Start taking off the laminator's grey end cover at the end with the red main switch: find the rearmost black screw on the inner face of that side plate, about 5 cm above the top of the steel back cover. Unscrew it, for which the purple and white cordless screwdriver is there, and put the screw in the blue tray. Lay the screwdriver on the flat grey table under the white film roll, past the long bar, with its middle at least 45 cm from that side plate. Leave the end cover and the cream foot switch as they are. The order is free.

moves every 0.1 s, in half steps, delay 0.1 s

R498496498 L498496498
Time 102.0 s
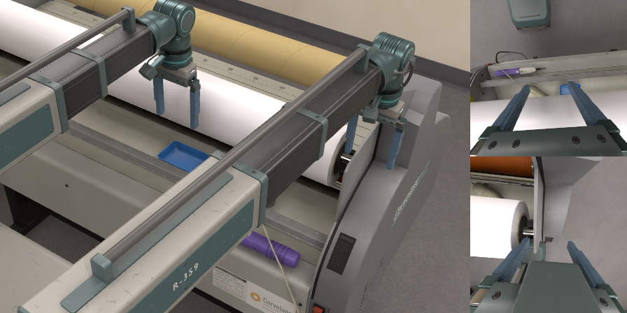C540 R576709499500600500585500447080e561646480 L475709528500600500415500553080e462646507

R497496495502500498500 L498496498498498500500
R497496493507500497500 L496496499496494499500
R494494489512500492500 L494496499493488496500
R491492484518500489500 L492496498487484495500
R484488477525500485500 L488494498481476494500
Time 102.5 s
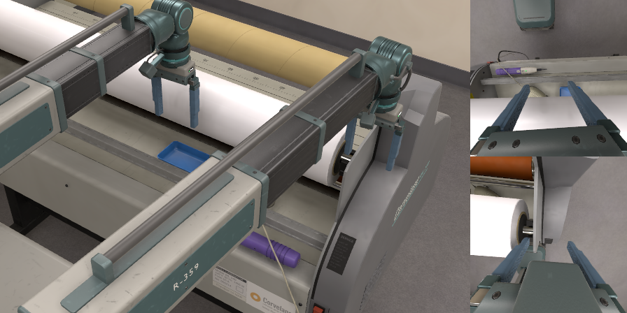C540 R575709498504600506585500447080e558646476 L474709528502600495412504547080e461646509

R478482469531500480500 L486490499477470493500
R468474465535500478500 L484486499473466493500
R460466466537502479500 L484482501471462492500
R451464472536508483500 L485478501469462492500
R443466481533514490470 L487474502469462492500
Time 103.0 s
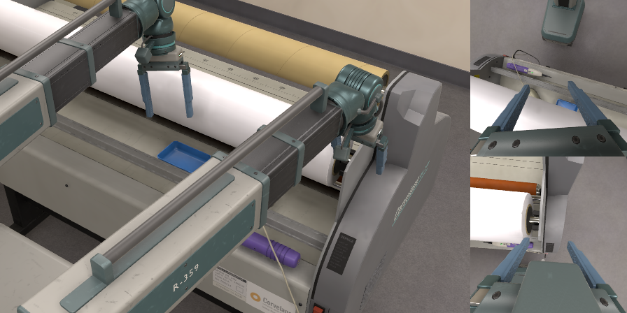C540 R567703490522591536584501446080e541646451 L471706528513595473403518515080e453646521

R438472492527520499500 L487472502471462492500
R439478500525528507500 L485468501471462490500
R439484510522534514500 L487466502471462490500
R440490517520536522500 L487462502471462490500
R441492521520538524500 L487460504471462490500
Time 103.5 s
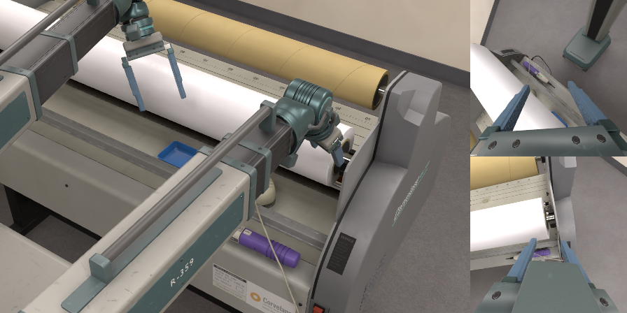C540 R549697491529582550564522427050e518646438 L467697530536582455408524470080e437646534

R443492521519540526500 L489458504471460490500
R443492521519540526500 L489456504469460490500
R445492520517540526500 L487454504469462490488
R445492520517540526500 L485454505469464490500
R445492520519540526500 L482454507469464490500
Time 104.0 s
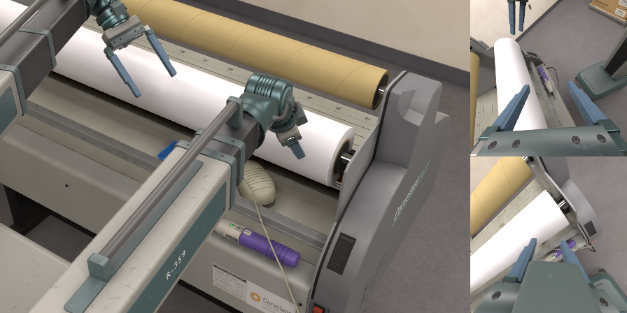C540 R534696497529580553525547415050e505646441 L464686532560564452428517433080e422646537

R443492519519542526500 L478452508469464492500
R443492519519542526500 L478452508467464491500
R445492520518540524500 L478452508467464491500
R447492520518536524500 L478456508469466492500
R452492517516532522500 L480462506473472495500
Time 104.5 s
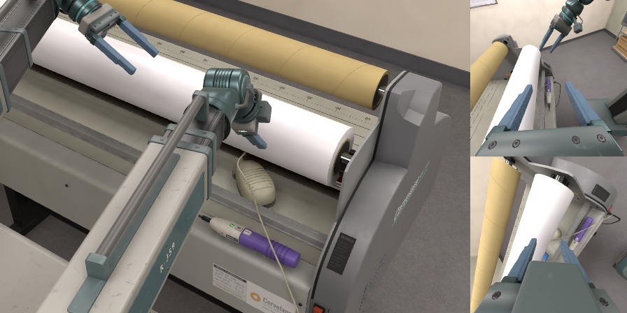C540 R519695503531577555481562424050e492646445 L458674535579545459455498411068e406646535

R461494513513528517500 L482468507476478495500
R470496508509520514500 L487476504484484497500
R481496504506512509500 L492484500490488498500
R489496502503506505500 L498488498494494499500
hold
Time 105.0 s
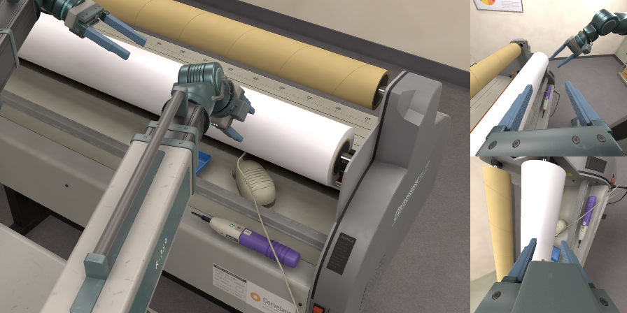C540 R511694506532577556462564434050e486646447 L455669536586537465468485406068e400646533

L500496498
hold
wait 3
R501496494 L499496494
hold
R499496494
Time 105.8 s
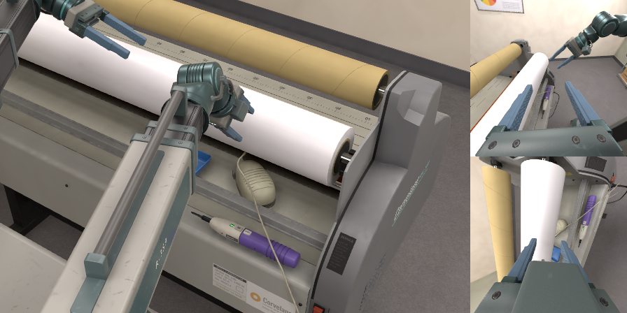C540 R512694506532577556462564434050e486646447 L455669536586537465468485406068e400646533

hold
L501496496
hold
R500500498 L501500496
R500506498e500510500 L499506496e498510498
R501516496e498520498 L499514496e498520498
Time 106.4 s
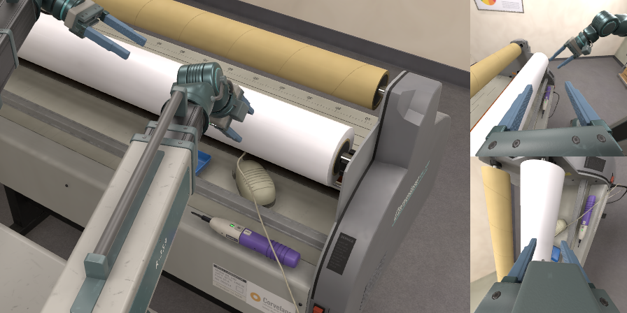C540 R511694506532577555462564433050e486646447 L455670536586537465468485406068e400646533

R501524496e498528498 L500522498e498528500
R500530498e498534500 L500530498e500534500
R500536498e500538500 L501536496e500538498
R499544496e500542502 L501542496e501542496
R499550496e501544504 L500550498e500544498
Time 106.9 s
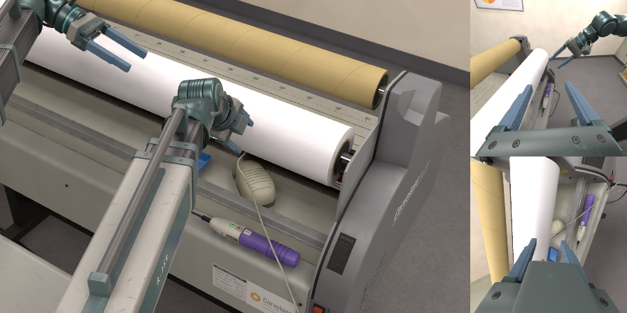C540 R511704506532577555462564433050e486656447 L455680536586537465468485406068e400656533

R500552498e501544504 L498550498e500544498
R500550498e501544504 L499548496e500544498
R501548496e500544502 L501546496e501544496
R499550496e500544502 L501548496e500544498
R500548498e500544502 L500546498e500544498
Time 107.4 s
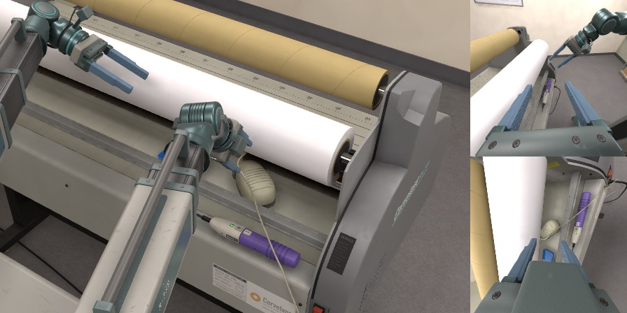C540 R512716506532578554461563432050e487666447 L455692536585538465468485406068e401666533

R500546498e500544500 L500544498499500496500e498544498
R501546496e500544500 L500544498e498544498
R499548496e500544500 L499546496e498544498
R498548498e500544502 L499546496e498544498
R500548498e500544502 L499546496e500544498
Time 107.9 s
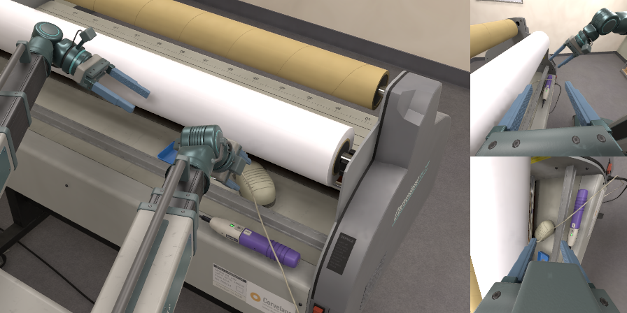C540 R511730506531578554461563432050e487681448 L455705536585538465468485406068e401681533

R500548498e500544502 L500546498e500544498
R501548496e500544500 L500546498e500544498
R501548496e500544500 L500546498e500544498
R500548498e500544500 L501546496e500544498
R498548498e500544502 L501546496e500544498
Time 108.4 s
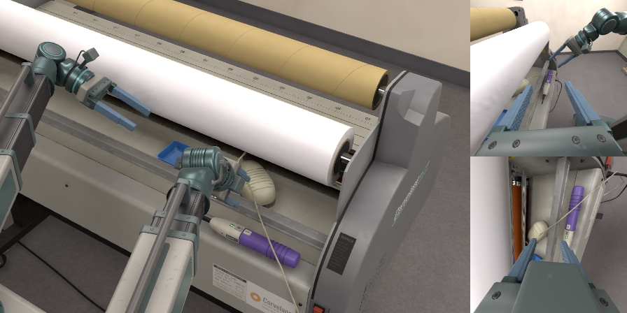C540 R512741506531578554461563432050e487691447 L455717536585538465468485406068e401691533

R498548498e500544500 L500546498e500544498
R501546496e500544500 L498544498e498544498
R500548498e500544500 L498546498e498544498
R500548498e500544502 L501546496e500544498
R500548498e500544500 L501546496e500544498
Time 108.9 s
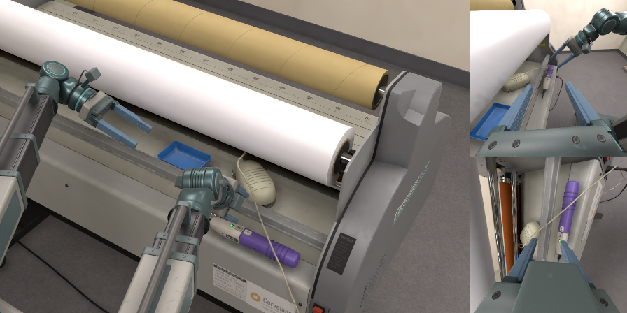C540 R511755506532578554461563432050e487706448 L455730536585538465468485406068e401706533

R501548496e500544500 L500546498e500544498
R499548496e500544500 L498546498e500544498
R498548498e500544500 L498546498e500544498
R500546498e500544502 L500546498e500544498
R500544498e498544500 L500542498e500544498
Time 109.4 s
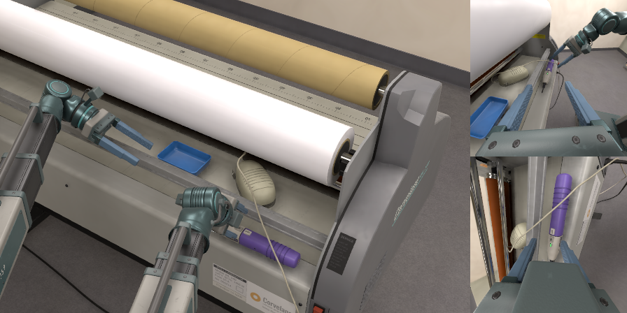C540 R511766506531578554461563432050e487716447 L455742536585538465468485406068e401716533

R500536498e497544495 L501534496e498544498
R500528498e497536495 L499526496e496536497
R500518498e498522498 L500518498e498522498
R500506498e498510500 L500508498e500510500
hold
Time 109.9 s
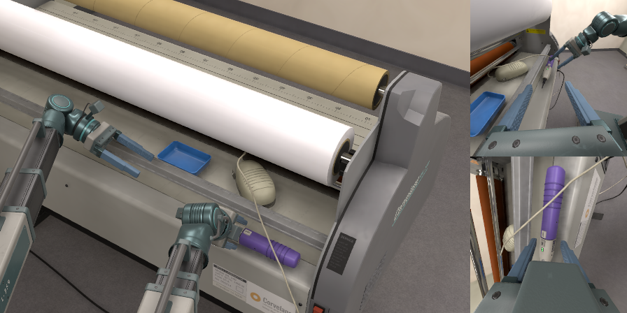C540 R512775506532577556462564434050e486726447 L455750536586537465468485406068e400726533

hold
R502502500498502502500
R505510505493502505500
R510518512488502508500
R513524517484502511500
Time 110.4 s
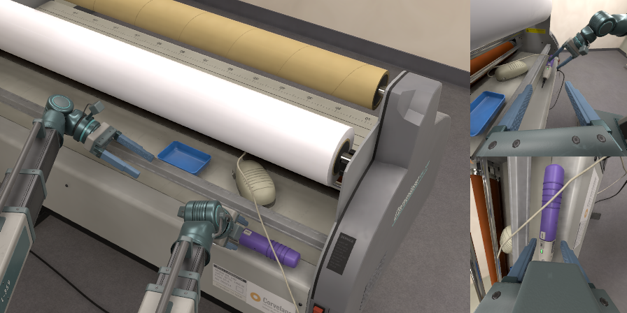C540 R513777508530580551459559431050e488726451 L455750536586537465468485406068e400726533

R513528519479502512500
R511528516477502514500
R508522512479502512500
R507516507484500509460
R504510503488500508460
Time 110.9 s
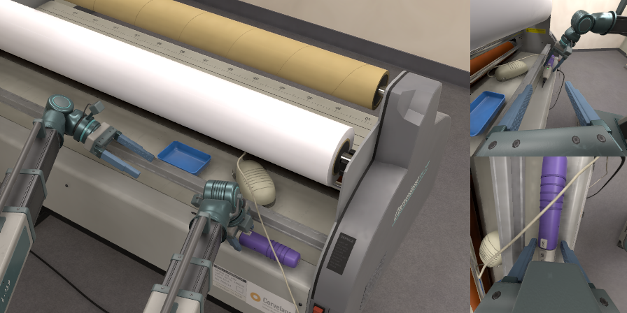C540 R515784512522591536453542423050e495726464 L455750536586537465468485406068e400726533

R504506501493500505460
R504504501498500502460
R504504501500500500460
R507500507505500497460
hold
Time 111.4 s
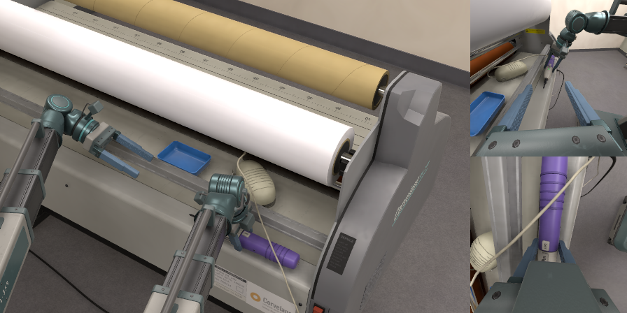C540 R515785511518594530451535420040e497726469 L454749535586537465468486406068e400726533

hold
R504502503500500500500
R504502503500500500500
hold
hold
hold
R503504505
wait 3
R504504503
R504502503500500502500 L505502505
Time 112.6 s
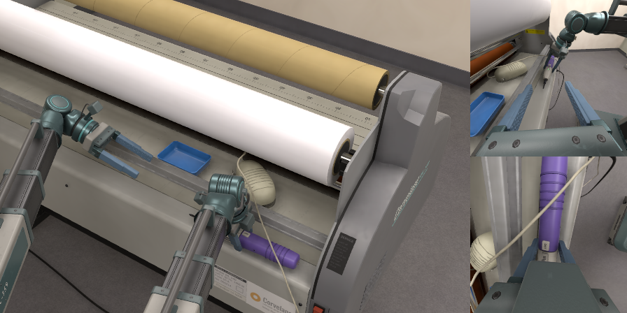C540 R515785511518594530451535420040e498727470 L454749535586537465468486406068e400727533

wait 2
R503500505500500500500
R507498507502500498500
hold
R505496507505500497500
R505496505507500495500
L504502503
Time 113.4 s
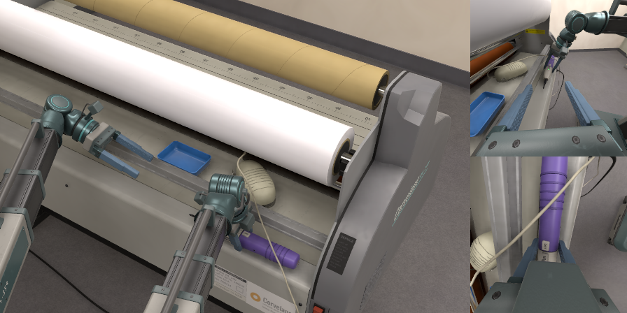C540 R515785511518594530451535420040e497726469 L455749535586537465468486406068e400726533

hold
hold
R505494507507500495500
R504492509509500494500
R497488514513500494500
R488484520514500493500
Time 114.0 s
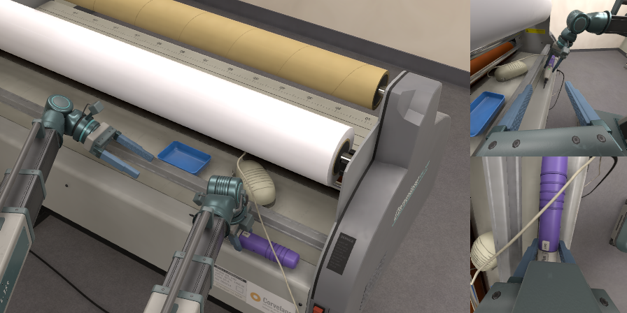C540 R515785511520593532452538421040e496727467 L455750535586537465468485406068e400727533

R472484527511500494500
R461488523507500497500
R455490524
R452492525
R452492525500500498500
